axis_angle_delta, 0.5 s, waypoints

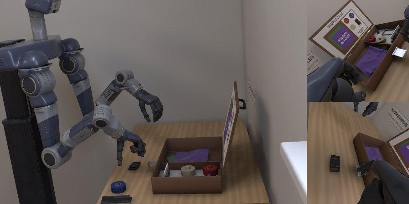R 402 -204 89, 0 0 -100, 65 76 0, 92, tips 15 -7 124, 24 100 125, 7 100 125, -10 40 66, -21 39 59. L 462 59 163, 15 -9 -99, -85 50 -17, 20, tips 15 -29 124, 21 -65 125, 4 -64 125, -12 -65 121, -27 -67 109. Base. Camera 734 -1657 696, -14 96 -25, 99 12 -10

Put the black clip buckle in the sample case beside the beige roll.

right position: -1.3 10.4 -3.1; rotation: 0.00 0.00 1.00 30.5; gripper: 9.2; thumb: 0.0 0.0 0.0; index: 0.0 0.0 0.0; middle: 0.0 0.0 0.0; ring: 0.0 0.0 0.0; little: 0.0 0.0 -0.1
left position: 0.0 0.0 0.0; rotation: 0.89 -0.45 0.00 0.1; gripper: 2.1; thumb: 0.0 0.1 0.0; index: 0.0 0.0 0.0; little: 0.0 0.0 0.0
base: 0.0 0.0 0.0
